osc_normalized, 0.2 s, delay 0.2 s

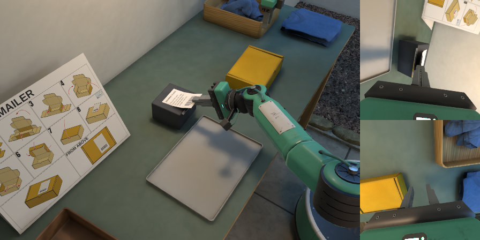R 704 -119 136, -1 0 -100, 6 -100 0, 34. L 707 388 105, 89 7 -44, 44 3 90, 0. Base. Camera 335 1044 838, 37 -56 -74, -82 -57 1

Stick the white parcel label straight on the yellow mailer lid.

[0.000, 0.000, 0.000, 0.000, 0.000, 0.000, 0.38, -0.021, -0.109, 0.138, 0.002, -0.005, 0.000, 1.00, 0.000, 0.000, 0.000]
